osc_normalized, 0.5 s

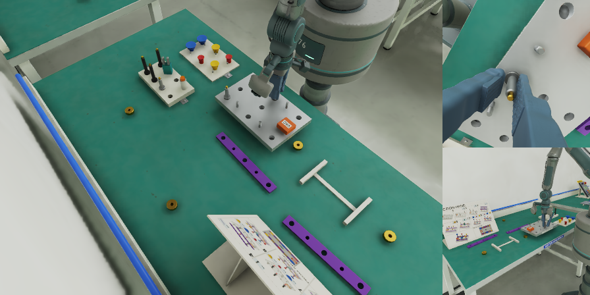R 399 93 893, 0 0 -100, 93 36 0, 16. Base. Camera 942 549 1652, -31 -45 -84, -79 61 -3

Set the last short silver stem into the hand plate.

[0.013, 0.007, -0.003, 0.000, 0.000, 0.000, 0.52, 0.000, 0.000, 0.000]
